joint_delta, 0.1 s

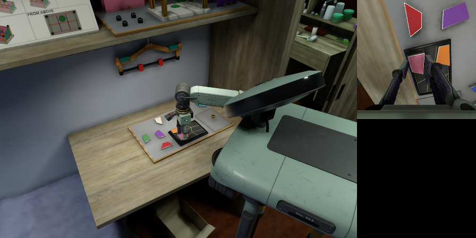R joints 96 104 -73 120 -69 97 -24, 555 -211 63, 0 0 -100, 78 -62 0, 36. Torso joints 588. Base. Camera 41 593 943, 43 -64 -63, -84 -54 -2

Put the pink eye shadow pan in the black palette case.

R500496496503495498497494 B500500500
